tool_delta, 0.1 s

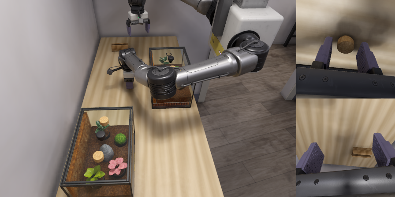R -54 492 1045, 0 100 0, -93 0 -37, 94. L -101 700 841, 0 100 0, -3 0 100, 48. Base. Camera 739, 0 70 72, 100 0 0

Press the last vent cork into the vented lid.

R500500500 L500500511500500500493 B500500500
